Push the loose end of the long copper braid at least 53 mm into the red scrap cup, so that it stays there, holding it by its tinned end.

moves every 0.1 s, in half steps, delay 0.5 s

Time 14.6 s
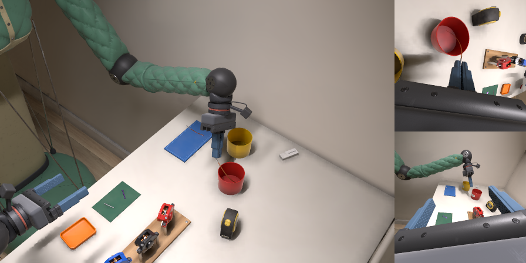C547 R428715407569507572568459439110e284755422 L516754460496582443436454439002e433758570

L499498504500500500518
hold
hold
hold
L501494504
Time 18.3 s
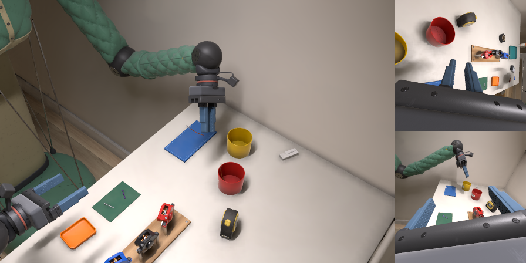C547 R428715407569507572568459439110e284755422 L509737470502571430431450447020e430761584

done
